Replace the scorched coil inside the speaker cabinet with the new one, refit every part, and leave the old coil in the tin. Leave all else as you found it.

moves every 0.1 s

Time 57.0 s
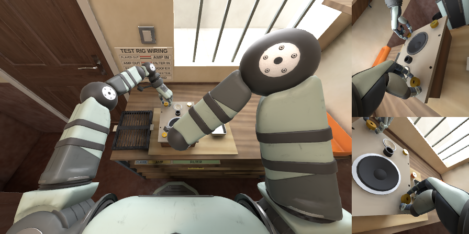C555 R521626314501600500556499583015t512520604i513559606m505536562r492534555e537524290 L488625362500600500414500551016t513480604i512440605m505463562r491466555e445561310 E500555

R501499498500496501500t501505500i500494500 L499499498500496500500
R500499498500496500500t500506500i500498500 L500499498500496500500t500498500i500504500
R500500498500494500500t500506498i500493498 L500499498500494500500i501500500
R500500499500490500500t500510497i501488496m500500498r500500498 L500499498500491500500t501494498i501505499m500500499
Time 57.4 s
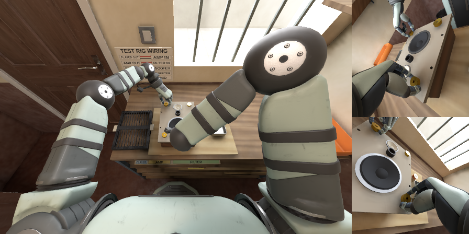C555 R521626313500600500550500587011t513523605i512557606m505536562r492534555e539524290 L488625362500600500411500545013t512478605i513443605m505463562r491466555e444559310 E500555

R501499499500481500500t501514495i503483494m500500497e518500505 L500499498500481501500t501488497i501510498m500500497r500500497
R501499499500471500500i503484495r500500497 L501499499500470501500t501486496i501513496
R500499498501464500500t501515496m500500497 L501499498501463500500t502487496m500500497e476474490
R500498498501460500500r500500498 L500499498501460500500t503486496i502513496m500500497r500500498
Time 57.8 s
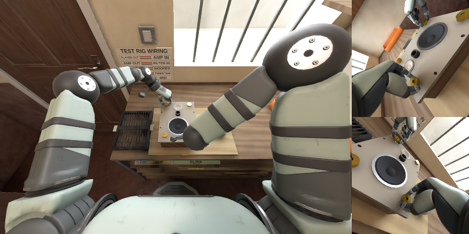C555 R521627314500600500513500599010t513523604i513555605m505536559r492534552e550524292 L488626362500600499400500508010t512477604i513445605m505463559r492466553e436549306 E500555

R501499499500460500500t500514496m500500497r500500498 L500499499501460501500i502512497r500500498
R501499499500463500500e583526502 L500499499500463501500m500500497r500500498
R501499499501464500500m500500497r500500498 L500499499500464500500r500500498
R501499499501464500500 L500500499501464500500
